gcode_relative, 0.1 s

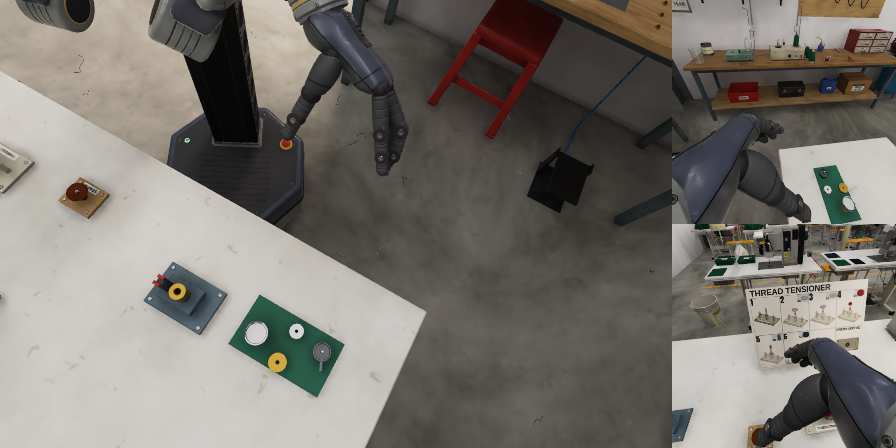R 395 -254 279, 44 40 -80, 59 -80 -7, 96, tips 15 -12 123, 21 106 124, 4 106 125, -13 107 122, -28 104 102. L 487 281 343, 58 -19 -79, -36 -93 -4, 96, tips 15 12 123, 21 -106 124, 4 -106 125, -13 -107 122, -28 -104 102. Base. Camera 726 241 724, -35 9 -93, 1 100 9

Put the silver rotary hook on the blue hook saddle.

T1 G91 G1 X0.2 Y0.5 Z0.1
T2 G91 G1 X0.2 Y0.5 Z-0.2
M100 (base) 8.5 20.4 -3.2
